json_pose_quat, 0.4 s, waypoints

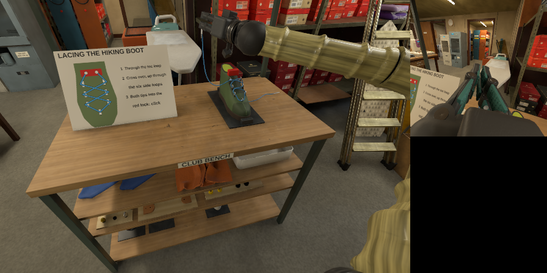R 846 -307 360, 97 23 6, 24 -94 -24, 5. Camera 130 -31 471, 72 -28 -63, -36 -93 0
{"arm": {"position": [0.846, -0.307, 0.360], "rotation": [0.171, -0.686, 0.005, -0.707], "gripper": 0.005}}

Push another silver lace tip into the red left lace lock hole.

{"arm": {"position": [0.877, -0.385, 0.273], "rotation": [0.210, -0.595, -0.152, -0.761], "gripper": 0.000}}
